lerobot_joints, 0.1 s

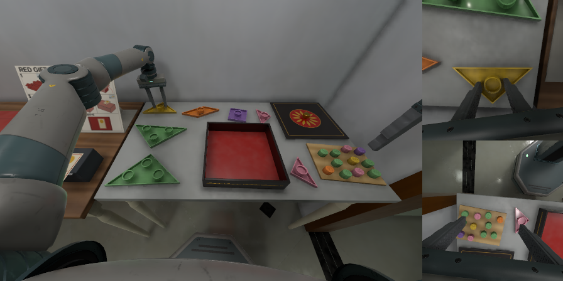R joints 158 80 -132 122 -68 106 -139, 392 -473 1010, 0 0 -100, 0 100 0, 128. L joints 93 27 -101 43 -81 85 -151, 802 349 814, 0 0 -100, -24 97 0, 53. Torso joints 568. Base. Camera 133 4 1291, 66 5 -75, 7 -100 0
{"right_j1.pos": 157.8, "right_j2.pos": 80.4, "right_j3.pos": -131.8, "right_j4.pos": 121.9, "right_j5.pos": -68.1, "right_j6.pos": 106.3, "right_j7.pos": -139.3, "right_grip.pos": 100, "left_j1.pos": 92.9, "left_j2.pos": 27.2, "left_j3.pos": -100.8, "left_j4.pos": 42.9, "left_j5.pos": -81.3, "left_j6.pos": 85.3, "left_j7.pos": -151.0, "left_grip.pos": 41, "t1.pos": 568.4, "forward.pos": 0.0, "left.pos": 0.0, "turn_left.pos": 0.0}

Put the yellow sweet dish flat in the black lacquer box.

{"right_j1.pos": 157.8, "right_j2.pos": 80.4, "right_j3.pos": -131.8, "right_j4.pos": 121.9, "right_j5.pos": -68.1, "right_j6.pos": 106.3, "right_j7.pos": -139.2, "right_grip.pos": 100, "left_j1.pos": 92.5, "left_j2.pos": 27.3, "left_j3.pos": -100.8, "left_j4.pos": 43.2, "left_j5.pos": -81.5, "left_j6.pos": 84.8, "left_j7.pos": -150.9, "left_grip.pos": 41, "t1.pos": 568.5, "forward.pos": 0.0, "left.pos": 0.1, "turn_left.pos": 0.0}
